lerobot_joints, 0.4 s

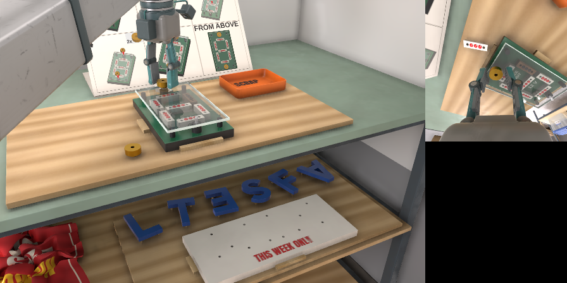R joints -52 99 206 206 0 -99 19, 587 674 70, 0 0 -100, 53 -85 0, 37. Torso joints 523. Base. Camera 359 -74 347, 36 80 -48, 91 -42 -1
{"j1.pos": -51.6, "j2.pos": 98.9, "j3.pos": 206.0, "j4.pos": 205.9, "j5.pos": -0.3, "j6.pos": -98.9, "j7.pos": 19.3, "grip.pos": 39, "t1.pos": 522.5, "forward.pos": 0.0, "left.pos": 0.0, "turn_left.pos": 0.0}

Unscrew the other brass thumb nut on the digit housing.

{"j1.pos": -51.5, "j2.pos": 98.9, "j3.pos": 205.6, "j4.pos": 205.5, "j5.pos": 0.0, "j6.pos": -98.7, "j7.pos": 82.5, "grip.pos": 39, "t1.pos": 522.5, "forward.pos": -0.2, "left.pos": 0.0, "turn_left.pos": 0.0}
